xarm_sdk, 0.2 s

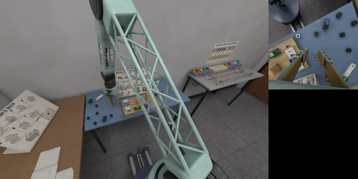R 717 174 84, 0 -1 -100, 56 83 -1, 48. Base. Camera 60 184 826, 71 -23 -66, -31 -95 0
arm.set_servo_cartesian([716.8, 174.2, 83.7, -179.3, 0.4, 145.8])
arm.set_gripper_position(230)
base.move(0.0, 0.0, 0.0)

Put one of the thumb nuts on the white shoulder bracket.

arm.set_servo_cartesian([716.3, 211.2, 82.7, -179.8, -0.2, 167.3])
base.move(-0.1, 0.0, 0.0)
